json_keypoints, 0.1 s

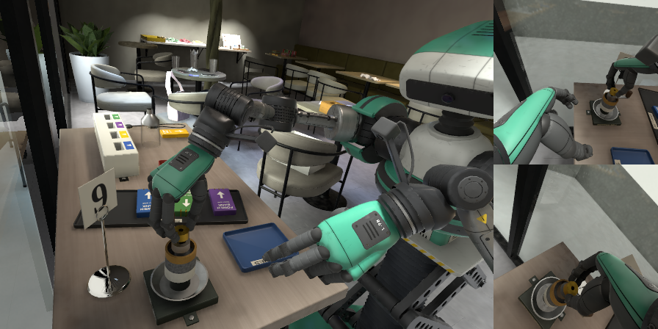R 695 -51 145, 1 0 -100, 94 34 1, 19, tips 15 26 125, 23 61 126, 6 60 126, -10 43 56, -22 42 51. L 562 81 174, 19 -62 -76, -96 -29 0, 79, tips 15 0 124, 24 -94 125, 7 -93 125, -10 -40 66, -21 -39 60. Camera 811 326 460, -47 -77 -43, -88 47 12
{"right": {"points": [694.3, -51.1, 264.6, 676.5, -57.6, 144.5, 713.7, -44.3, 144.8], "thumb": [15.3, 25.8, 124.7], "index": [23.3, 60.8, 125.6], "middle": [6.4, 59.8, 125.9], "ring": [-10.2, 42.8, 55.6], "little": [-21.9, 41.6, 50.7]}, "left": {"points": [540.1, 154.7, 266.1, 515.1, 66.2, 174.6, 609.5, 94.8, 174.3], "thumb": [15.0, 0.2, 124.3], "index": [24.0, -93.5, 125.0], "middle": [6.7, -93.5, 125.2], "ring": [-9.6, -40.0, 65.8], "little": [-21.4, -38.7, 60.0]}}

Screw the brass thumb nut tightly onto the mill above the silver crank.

{"right": {"points": [694.7, -51.0, 259.1, 683.9, -55.1, 139.1, 707.0, -46.8, 139.2], "thumb": [16.1, 41.9, 120.7], "index": [22.3, 54.5, 123.5], "middle": [5.9, 50.8, 121.9], "ring": [-10.7, 42.5, 55.9], "little": [-21.2, 40.8, 51.7]}, "left": {"points": [540.0, 154.7, 266.1, 515.0, 66.2, 174.6, 609.5, 94.8, 174.3], "thumb": [15.2, 0.4, 124.2], "index": [24.0, -92.9, 125.1], "middle": [6.6, -92.9, 124.8], "ring": [-9.7, -40.0, 65.6], "little": [-21.2, -38.7, 60.0]}}
